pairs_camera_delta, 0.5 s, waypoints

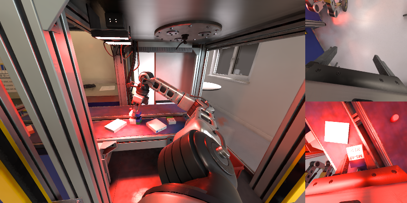R -99 61 588, -33 85 40, 19 -35 92, 43. L -406 281 -358, 0 93 36, -34 34 -88, 110. Base. Head -70 21. Camera 1242, 0 -93 -36

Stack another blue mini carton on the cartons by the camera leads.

R: position x=+0 y=+13 z=+6 rotation rx=+0.0 ry=-0.1 rz=-0.1 grip=-8 | L: position x=+0 y=+0 z=+0 | base forward=+0 left=+0 turn_left=+0.0 | head pan=+0.1 tilt=+0.0
